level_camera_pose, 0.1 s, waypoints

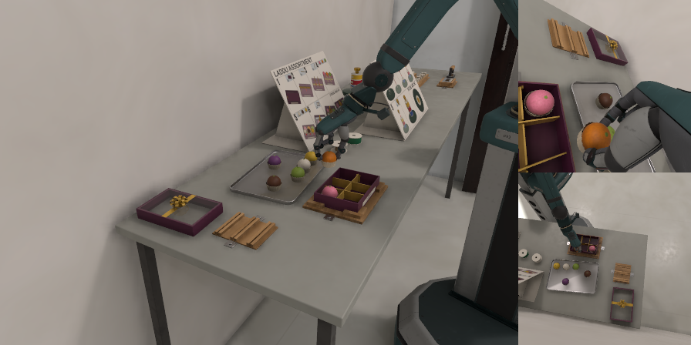R 177 445 1003, -1 99 10, -99 0 -12, 20, tips 15 22 124, 15 71 125, 6 44 63. Base. Camera 548, -1 44 90, 100 3 0
R544611501499599510401500488020t500500500i500500500m500500500 B500500500

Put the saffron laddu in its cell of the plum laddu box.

R550618491499600509402500482005t501510498i501490498
